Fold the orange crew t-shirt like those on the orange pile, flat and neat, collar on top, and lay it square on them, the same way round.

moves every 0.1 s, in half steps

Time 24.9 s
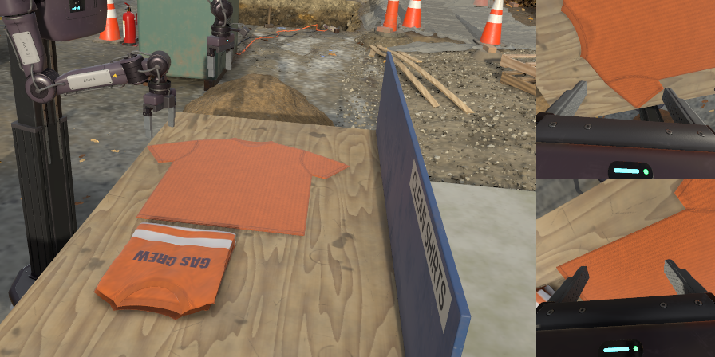C524 R425664692500600500542500591110e337630689 L467632758500600500458500409110e435538820

R497498499 L497498499
R497494486499502498500 L499494498499498498500
R496488466497502495500 L502490499499496494500
R495484448496504493500e497500495 L504484500498496492500
R496480437495506491500e498500496 L506480499498494492500
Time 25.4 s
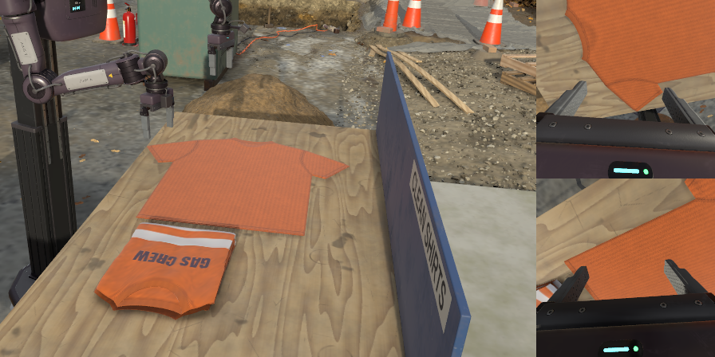C524 R425662683504600498544500590110e336631687 L468630758504600499460500408110e434538822

R497476429495506491500e502500495 L509478500497492490500
R497474422493506490500e503500492 L511478499497492490500
R496472416493508490500e504498491 L512476498496492488500
R496470412493508490500e509498491 L513474500498490488500
R497468409492508489500e513498491 L512474501498490488500
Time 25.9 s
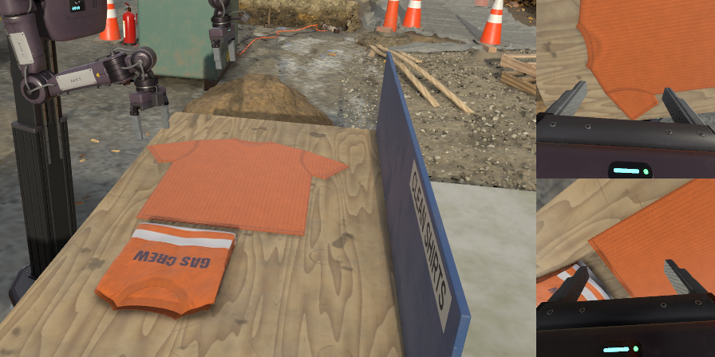C524 R425654661513599491550501586110e335631686 L472624758515599497469502405110e432537825

R496468407493508486500e516496492 L511472499497490486500
R495468405493508488500e519496488 L513472500495490487500
R495468405492508489500e522494482 L513472500495490487500
R498468406492508489500e521494475 L513472500497490486500
R497470409492508489500e518492470 L513472500498490488500
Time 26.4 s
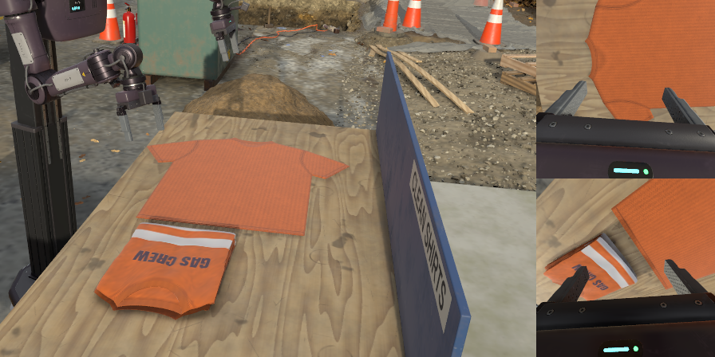C524 R425646635523596483557501582110e340630683 L477617759528596495478502402110e430536828

R495470410492508489500 L511474499496492488500
R496470414492508489500 L511474499496492488500
R495472421494508489500 L509476500497492490500
R496474428494506489500 L510478502499492489500
R496478437494506492500 L507482501497494490500
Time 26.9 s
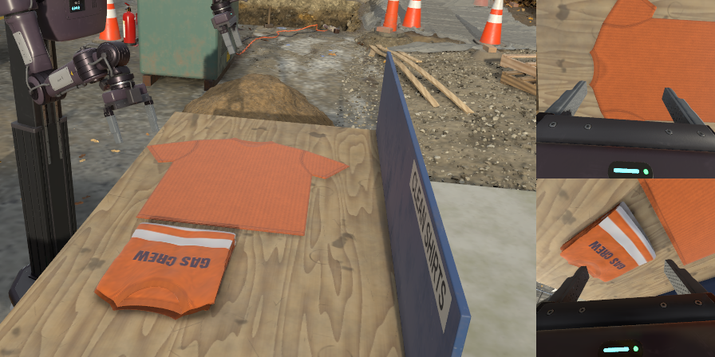C524 R425639613531592476562500578110e344627676 L480611759537593495486501401110e428535829

R496480446495506494500 L506484499498494492500
R497486465497504495500 L503488501
R497494486 L500494500499498498500
L498498501499500498500
hold
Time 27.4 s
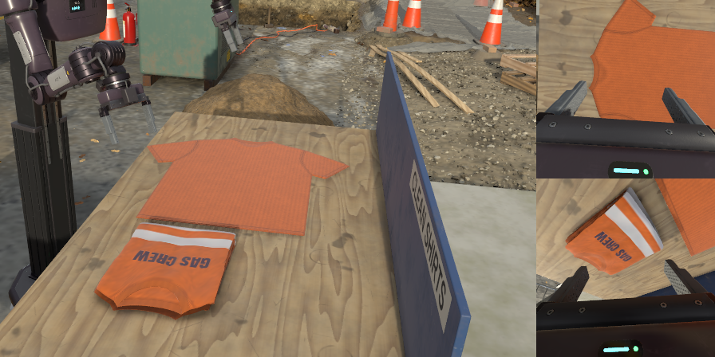C524 R425636607533591473564499577110e346626673 L481609759540591495488500401110e428534830

L496498502
hold
hold
R496498500 L495496498
hold
R496500500
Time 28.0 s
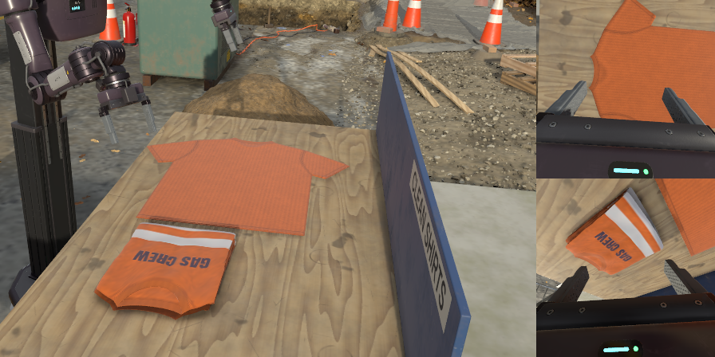C524 R424636607533591473564500577110e345626673 L481609758540591495488500401110e428534830

hold
hold
hold
R500494500497498499500
R508488503495496498500
R518480504492494497500
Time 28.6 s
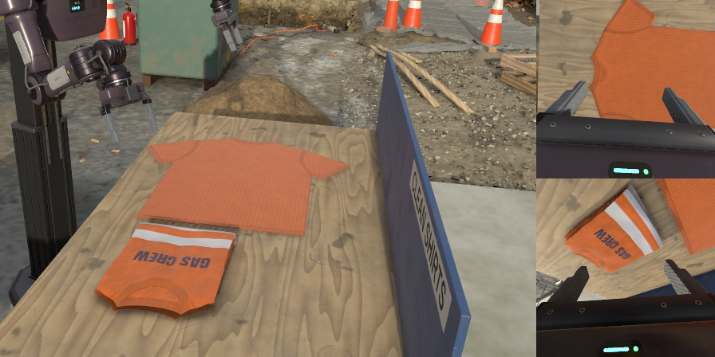C524 R426635607534590471563501578110e345626672 L481609758540591495488500401110e428534830

R529472507489490497500
R538464512485486497500
R545456517482484496500
R551452523480480497500
R554450530476478497500
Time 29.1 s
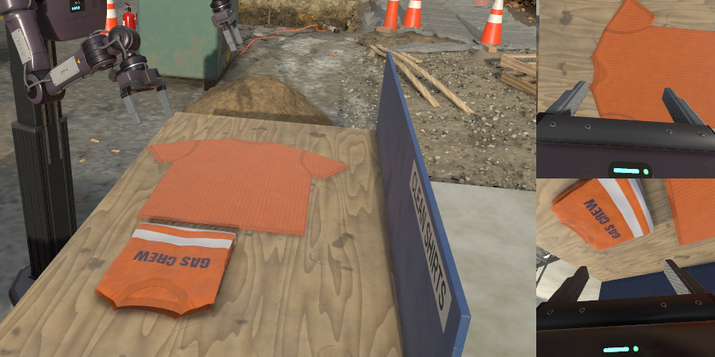C524 R439624612541583463550513585110e346624666 L481609758540591495488500401110e428534830

R558452537473474496500
R558456546473472496500
R555462553472470499500e516472453
R550470557470468502500e516468449
R543484561471466504500e509468448
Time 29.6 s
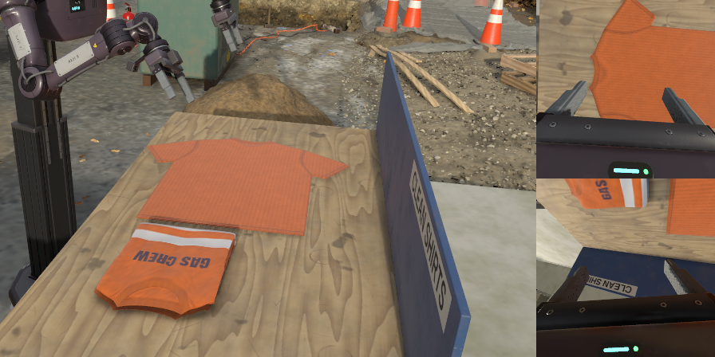C524 R454614626553571454525538589110e348618653 L481609759540591495488500401110e428534830

R534502564470464507500e503466449
R522518559470464511500e501462445 L496498500
R509536552472466515500e499458446
R495552541474468518500e495456448
R478568527475470522500e492456450
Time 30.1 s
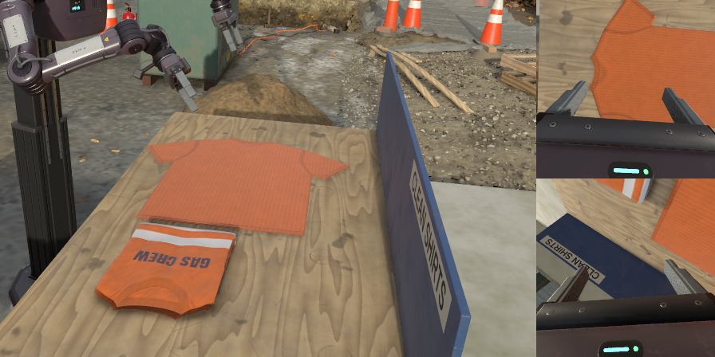C524 R458624640558566453491563577110e347608639 L481609759540591495488500401110e428534830

R463580515477472526500e489456454
R449588506480472531500e488456456
R437592501485474531500e486454460
R427596498490474532500e482456462
R416596504495472534500e481460467
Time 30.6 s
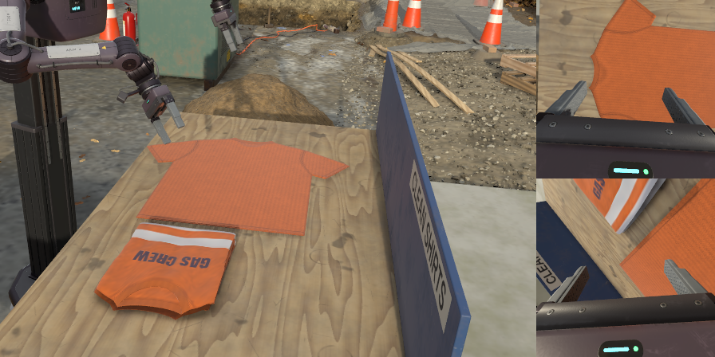C524 R442650641550575456454565560110e342595627 L481609759540591495488500401110e428535830

R408594510503472535500e478460471
R400592516507472535500e478462475
R392586523511474535500e479466477
R387578526516476535500e478470480
R385568527518478534500e477470483
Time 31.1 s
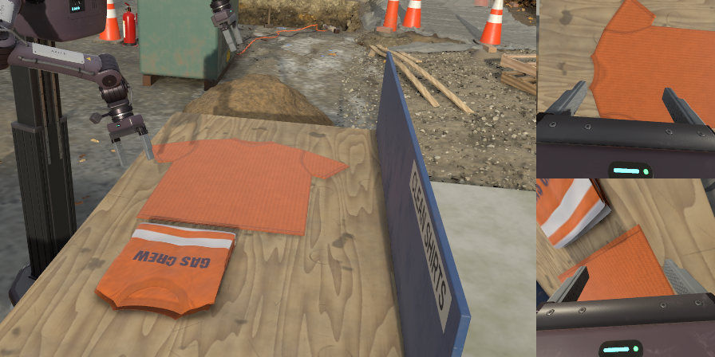C524 R413673646531592475422540549110e335585619 L481609759540591495488500401110e428535830

R384558525519482531500e480472488
R388548523518486529500e480476488
R394540522518490526500e482480491
R405530521517492523500e483484493
R417522519515494519500e486486494
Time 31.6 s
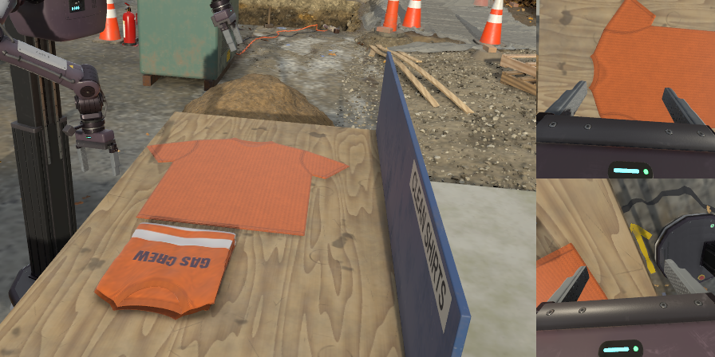C524 R385685652509599493411511544110e328579616 L481609758540591495488500401110e428534830

R431514516511496517500e491490496
R446510513509498513500e494492497
R462506509507498510500e496494497
R480502504
R492500502501500502500
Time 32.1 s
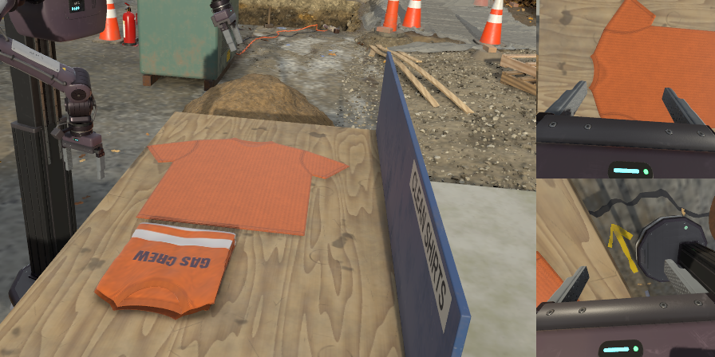C524 R375687655500600500409500542110e325576615 L481609758540591495488500401110e428535830

hold
hold
hold
L487508505503506501500
R498500501500500500495 L475520509504514503495
L469526510504520503500
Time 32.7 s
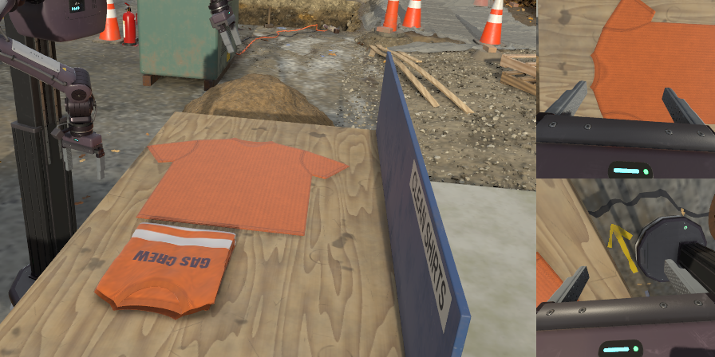C524 R374687655500600500409500542110e326576615 L479611759539592495483502401110e427536832

R496498502500500500491 L466530509504522503491
L463534511505522502500e492510515
R498498501500500500487 L461534512506524503487
L458534511506526503500
R500500500500500500495 L455540513506528503495
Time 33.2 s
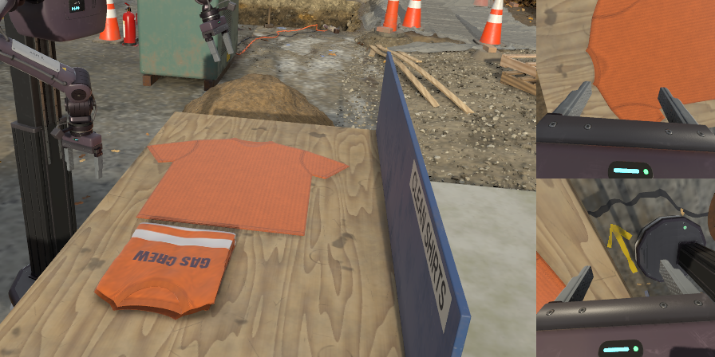C524 R374687655500600500409500542097e326576615 L470619761536593491463505407097e424540837

L453542514506528503500
R498498501500500500496 L451544514506530503496
L451546514507532505500
R498498501500500500495 L449546515507532505495
L447548515507532505500e486532521
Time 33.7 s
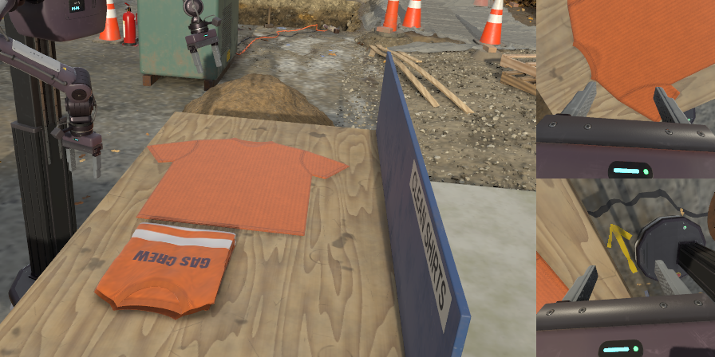C524 R374687655499600500409500542083e326576615 L456633765528595488436509424083e420547843

R498500501500500500495 L447548515507534505495e487536518
L445550515507534505500e486530516
R498500501500500500494 L444550518508534503494e485524515
L444550518508536503500e489522513
R497498499499500498495 L445550515507536505495
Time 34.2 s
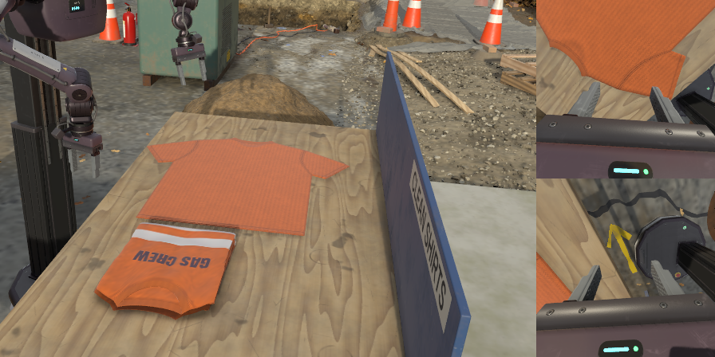C524 R374687655499600500409499542072e326576615 L441647770520597487414511450072e416555848

L445550515507534505500
R498500501500500500495 L443550516509534504495
R498500501 L444550518509534504500e498520501
R498500501500500500496 L448548516507534505496e498522501
L448548518507534505500
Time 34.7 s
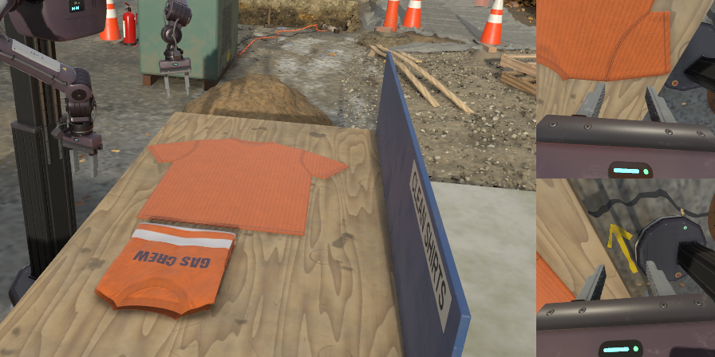C524 R374687655500600500409500542058e326577615 L427661774511599489402509482058e415560849

R497498499500500500495 L448546518506534503495
L449544515506532503500
R498498501500500500496 L449544515506530503496
L454542515506530503500e510520488
R500500500502500499496 L457540516506528503496e504526491
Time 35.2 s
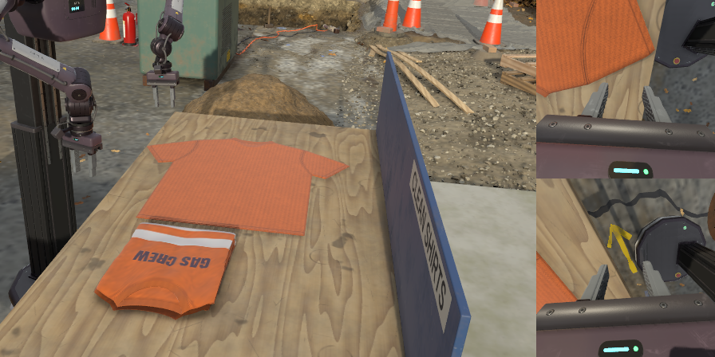C524 R374687655500600500409500542049e326577615 L413674778505600493401506513049e417564847

L458536515506526503500e506524490
L459534512506524503500
L465532511505522502500
R498500501500500500495 L467530511504522503495
L469526510504520503500
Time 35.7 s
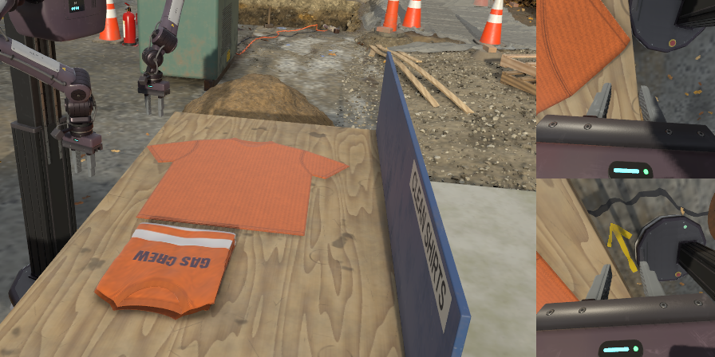C524 R375687655500600501409500542040e326576615 L403684782501600498406502535040e419570844

L473522510504516503500
L483514507503508501500
hold
L498498501500500500500
hold
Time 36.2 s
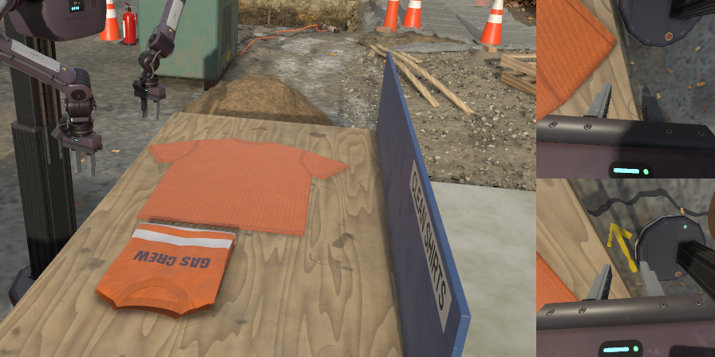C524 R375687655500600501409500542040e326576615 L400687783500600500409500542040e421572842

B501499501
B506494508
B515486522
B526476537
R503502492 L503500492 B535468548
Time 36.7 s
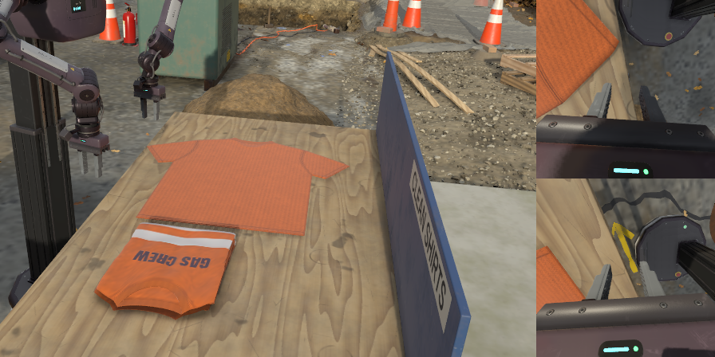C524 R383687651500600500407500537040e337576608 L400687781500600500407500536040e418572840

B541462555
B544461558
B542463557
B537467551
B529473542
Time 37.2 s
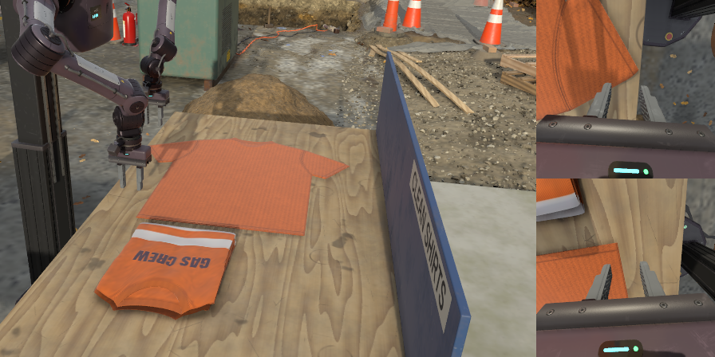C524 R416688635500600501401499516040e379576585 L406687766500600501401500516040e409572829

B520482528
B509492513
hold
hold
R496498502
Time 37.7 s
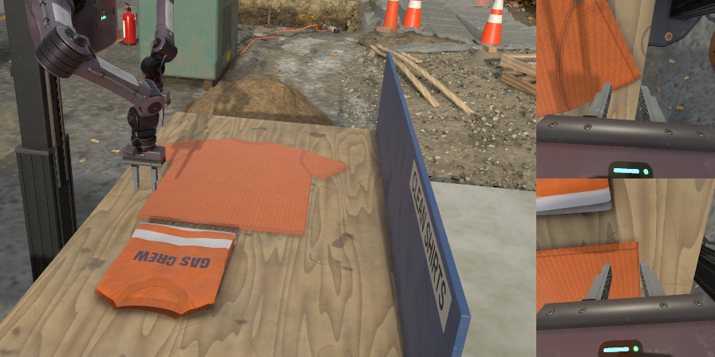C524 R424687634500600501401500511040e390576581 L407687764500600500401500511040e407572827

hold
hold
hold
hold
hold
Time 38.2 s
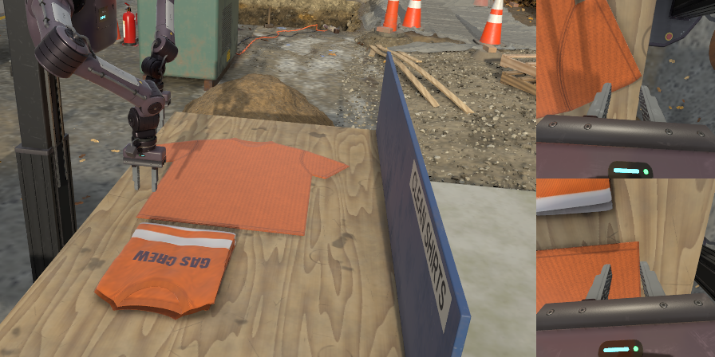C524 R424687634500600501401500511040e390576581 L407687764500600500401500511040e408572826

hold
R498514501 L497516504
R500532500 L499532503e503522492
R502544499 L501544502e504528491
R500550500 L500550504
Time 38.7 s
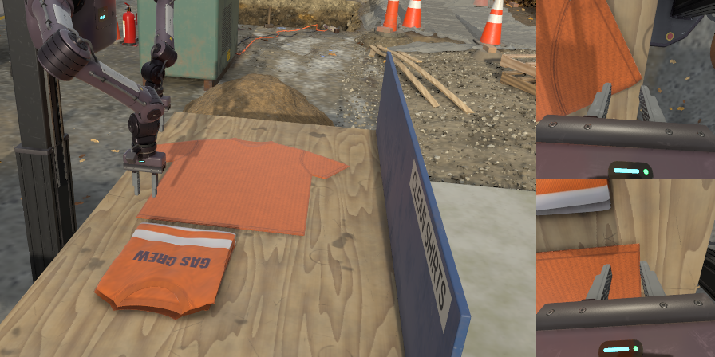C524 R424693634500600500401499511040e392579583 L407693764500600500401500511040e408576825

R498552501 L500554504
R497552499499500498500 L497552504
R499546498 L497546504
R499536498 L497536504
R498518501 L498520501
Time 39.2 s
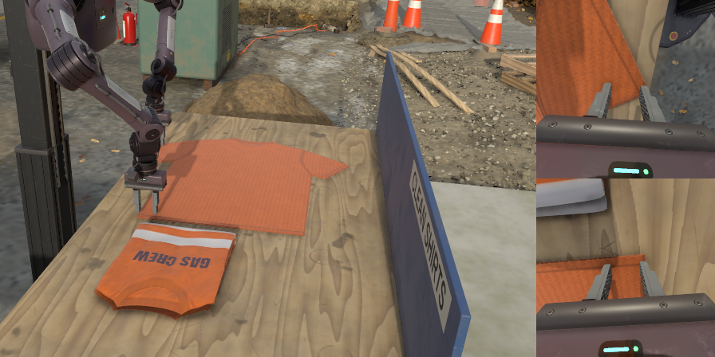C524 R424707634500600500401500511040e394586587 L407707765500600500401500511040e411583821

R498504501
hold
hold
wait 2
L499500503
hold
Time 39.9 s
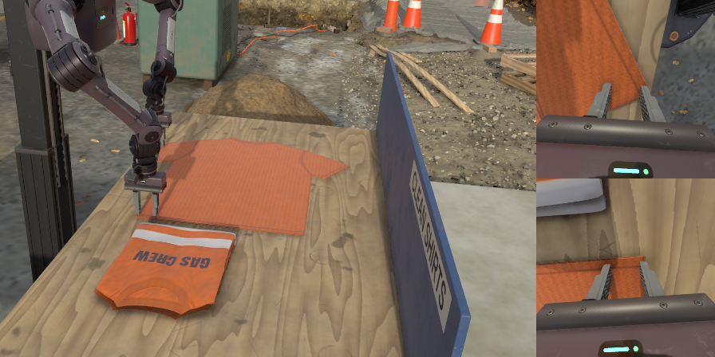C524 R424707634500600500401500511040e394586587 L407708766500600500401500511040e412583821

hold
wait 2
R500502500 L499502498
R500504500 L500504500
R498504501 L498506501
R497504499 L498506501
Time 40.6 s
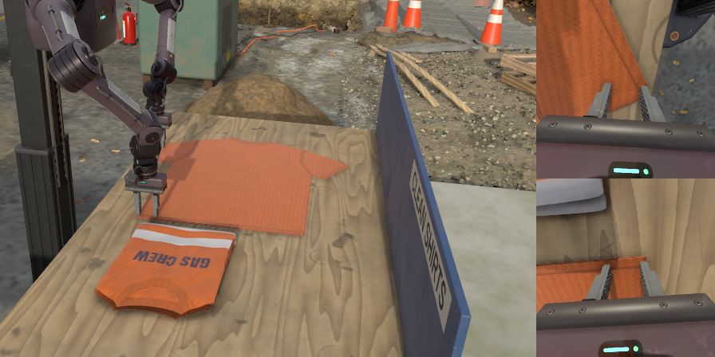C524 R425708634500600500401500511040e395587587 L408709766500600500401500511040e412584820

R497504499 L497504499
R497504499 L497504499
R497504499 L498506501
R497504499
R497504499
L498504501
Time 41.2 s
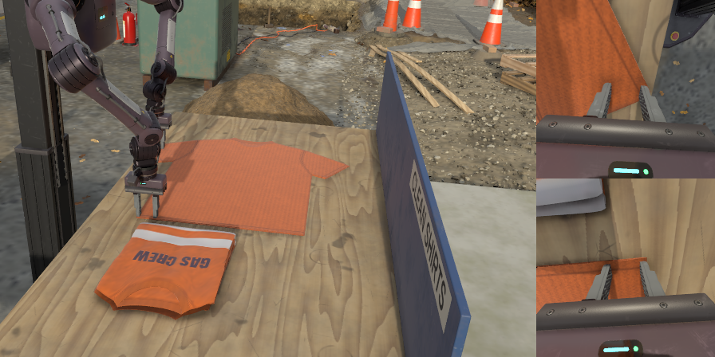C524 R425709634501600500401501511040e395587588 L408709766500600500401500511040e412584820

hold
R497504499
hold
hold
hold
R497504499500500500493 L498504501500500500493
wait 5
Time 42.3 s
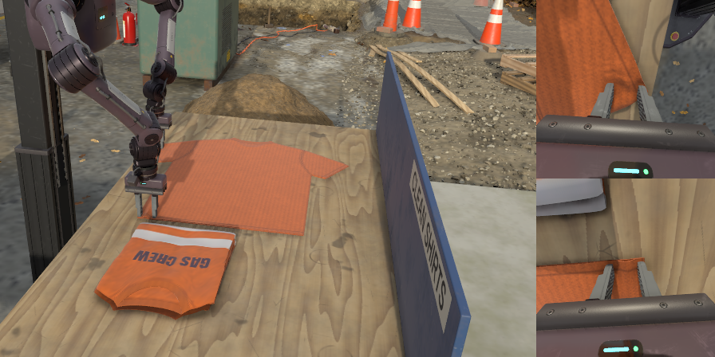C524 R425709634501600500401501511033e395587588 L408709765500600500401500511034e412584820

R496502500501500502495 L496504502500500500495
hold
R497504499
hold
R497504499500500500495 L498504501500500500495
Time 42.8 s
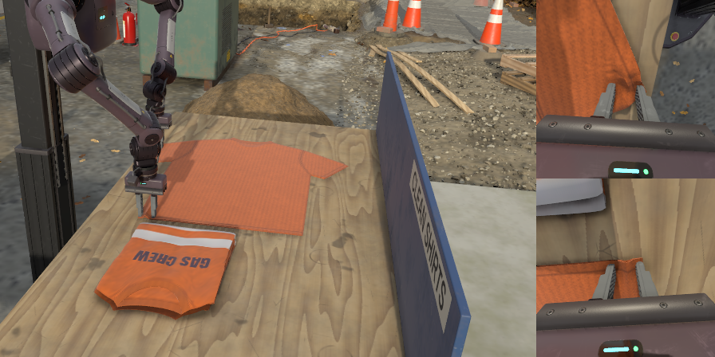C524 R425709634500600500401500511028e395587588 L408709765500600500401500511029e412584820

hold
L498506501
hold
R496504500500500500495 L498504501500500500494
hold
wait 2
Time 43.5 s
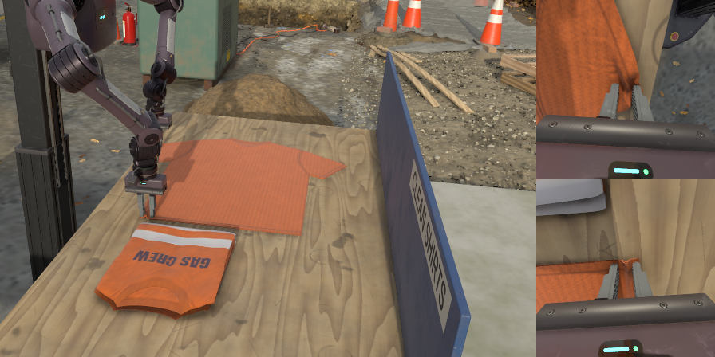C524 R425709634501600500401501511019e395587588 L408709765500600500401500511019e412584820

R496504500499500503494 L498504501502500499495
hold
R497504499 L498504501500500500500
hold
R497504499500500500496 L498506501500500500495
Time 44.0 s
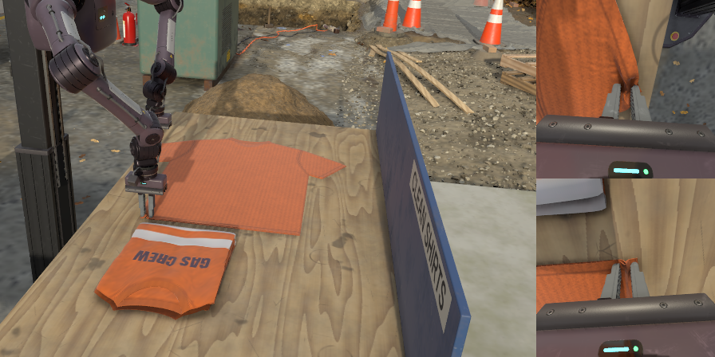C524 R425709634500600500401500511013e395587588 L408709765500600500401500511014e412584820

L498504501
hold
hold
R496504500500500500496 L498504501500500500497
hold
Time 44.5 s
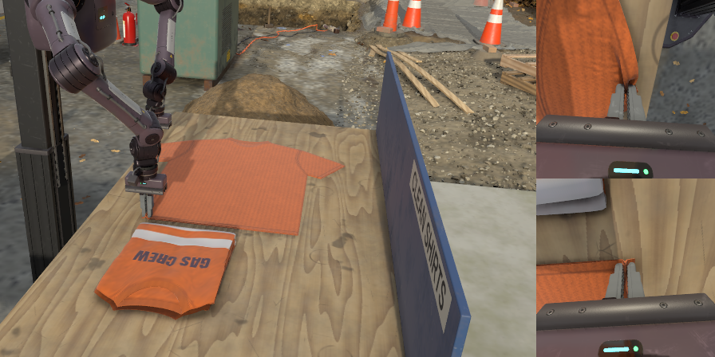C524 R425709634501600500401501511005e395587588 L408709765500600500401500511005e412584820

L498504501500500500503
hold
L498504501500500500495
R496506497501502502490
hold
R497504499
hold
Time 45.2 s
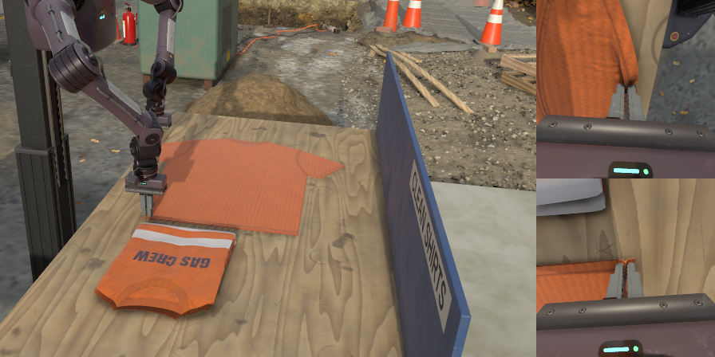C524 R425709634500600500401500511004e395587588 L408709765500600500401500511004e412584820

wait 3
L498506501
hold
hold
R495500498500498500500 L496500502
R490494498 L494494501502500499500
R486490499 L488490502
R480488501 L480488501
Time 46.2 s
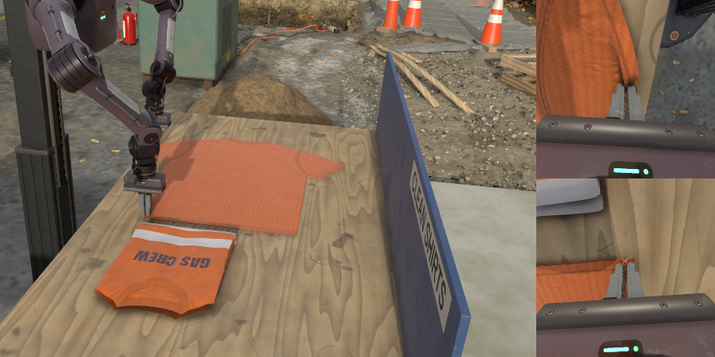C524 R424708634500600500401500511004e394587587 L407708766500600500401500511004e411584821

R472490503 L472490503
R468492503 L468492503e475500513
R463494503 L464494505
R462496504 L460496505
R459500504 L460500505
